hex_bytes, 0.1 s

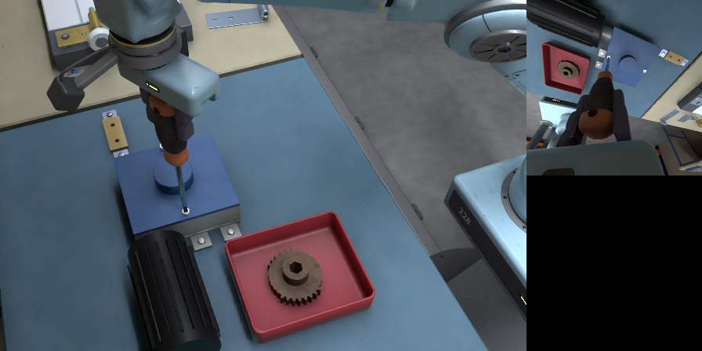R -115 465 455, -1 100 0, -80 -1 60, 33. Camera 698, 0 78 62, 100 0 0

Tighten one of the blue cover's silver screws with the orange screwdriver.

7D88058007FB80DA1FAFA
